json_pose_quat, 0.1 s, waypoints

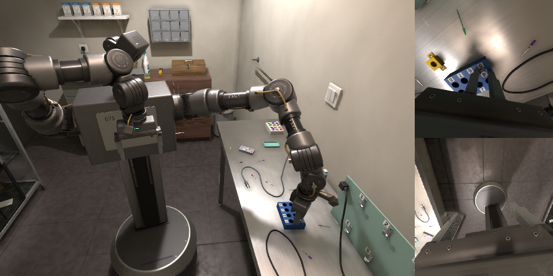R 315 33 307, 0 0 -100, 0 -100 0, 110. L 535 547 43, 1 0 -100, 55 -84 1, 21. Base. Camera 955 54 757, -80 26 -55, 30 95 1
{"right": {"position": [0.315, 0.033, 0.307], "rotation": [0.000, 1.000, 0.000, 0.000], "gripper": 0.110}, "left": {"position": [0.535, 0.547, 0.043], "rotation": [0.003, 0.958, 0.286, 0.003], "gripper": 0.021}, "base": [0.000, 0.000, 0.000]}

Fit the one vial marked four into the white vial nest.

{"right": {"position": [0.315, 0.032, 0.307]}, "left": {"position": [0.535, 0.547, 0.044], "gripper": 0.000}, "base": [0.000, 0.000, 0.001]}
